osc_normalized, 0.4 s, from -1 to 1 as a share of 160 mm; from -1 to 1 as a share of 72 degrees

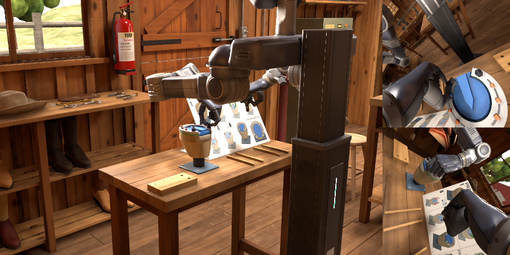R 369 -246 1017, 25 0 -97, 63 76 16, 0, tips 21 44 80, 17 48 125, 7 44 74, -10 40 66, -22 39 60. L 406 -52 967, -1 -1 -100, 99 16 -1, 2, tips 21 -34 106, 18 -58 108, 7 -45 63, -10 -43 56, -22 -42 51. Base. Camera -748 1137 1394, 71 -66 -25, -69 -73 -1

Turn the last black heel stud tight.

[0.000, 0.000, 0.000, 0.000, 0.000, 0.000, 1.00, 0.000, 0.000, 0.000, 0.000, 0.000, 0.000, 0.000, 0.000, 0.000, 0.000, 0.000, 0.000, 0.000, 0.000, 0.000, -0.002, 0.003, 0.000, 0.000, 0.000, 0.000, 0.88, 0.004, 0.159, 0.094, -0.032, -0.152, 0.098, 0.000, 0.000, 0.000, 0.000, 0.000, 0.000, 0.000, 0.000, 0.000, 0.000, 0.000, 0.000]
